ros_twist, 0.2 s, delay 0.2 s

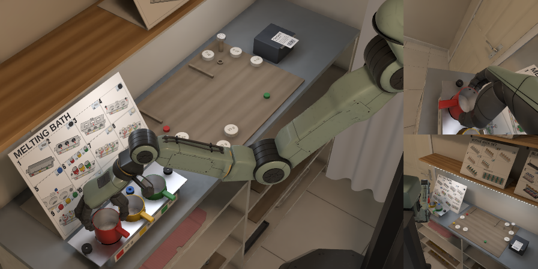R 773 165 120, -1 0 -100, 95 31 -1, 65, tips 20 14 149, 31 98 150, 8 98 150, -14 51 67. Base. Camera 479 1080 1422, 3 -69 -72, -100 -4 0

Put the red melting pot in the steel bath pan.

twist: {linear: {x: -0.004, y: 0.000, z: -0.063}, angular: {x: 0.00, y: 0.00, z: 0.00}}
gripper: {position: 0.050}
thumb: {thumb_x: 0.000, thumb_y: 0.000, thumb_z: 0.000}
index: {index_x: 0.000, index_y: 0.000, index_z: 0.000}
middle: {middle_x: 0.000, middle_y: 0.000, middle_z: 0.000}
ring: {ring_x: 0.000, ring_y: 0.000, ring_z: 0.000}
cmd_vel: {linear: {x: 0.000, y: 0.000}, angular: {z: 0.00}}
